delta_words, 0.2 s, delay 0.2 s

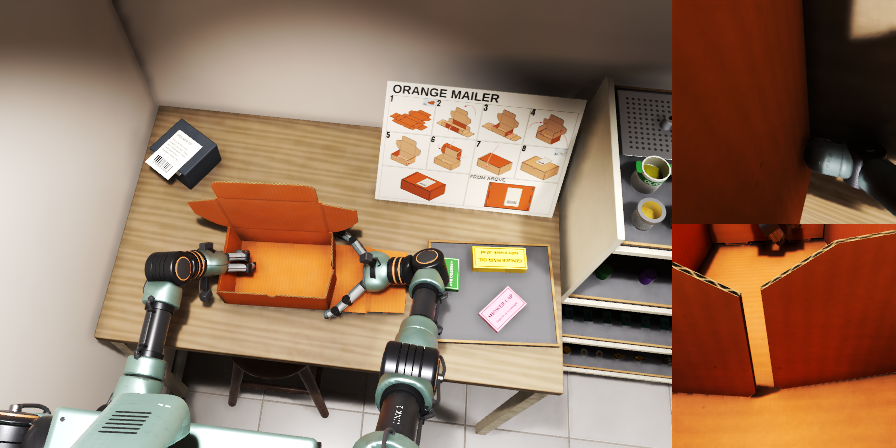R -19 1374 520, -91 40 13, 13 -4 99, 126, tips 0 -97 130, 12 96 133, -12 96 133. L -232 1382 561, 43 80 43, -90 34 27, 26, tips 0 19 130, 12 -36 135, -12 -12 130. Base. Camera 1398, 0 91 42, 100 0 0

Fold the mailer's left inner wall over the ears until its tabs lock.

R right 0 tipaway 0t500500500i500500500m500501500 L down 11 near 1 tipaway 8 ccw 1 close 11t500495499i500488501m500507495 B500500500
